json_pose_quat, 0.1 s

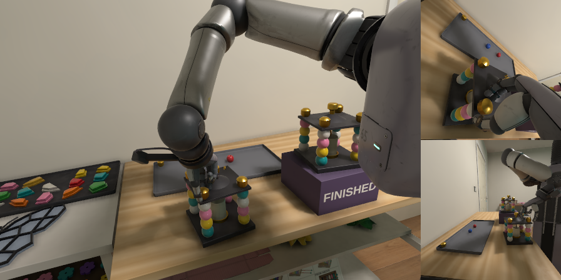R 385 -112 952, 0 0 -100, -5 -100 0, 35, tips 13 16 104, 20 63 105, 5 63 105, -9 34 55. Base. Camera 255 316 1239, 22 -91 -36, -98 -20 -9
{"arm": {"position": [0.385, -0.112, 0.952], "rotation": [0.002, -1.000, 0.025, 0.001], "gripper": 0.035, "thumb": [0.013, 0.016, 0.104], "index": [0.020, 0.063, 0.105], "middle": [0.005, 0.063, 0.105], "ring": [-0.009, 0.034, 0.055]}, "base": [0.000, 0.000, 0.000]}

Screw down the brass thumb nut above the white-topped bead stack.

{"arm": {"rotation": [0.003, -0.956, -0.293, 0.001], "gripper": 0.027, "thumb": [0.013, 0.022, 0.104], "index": [0.020, 0.056, 0.105], "middle": [0.005, 0.057, 0.105]}}
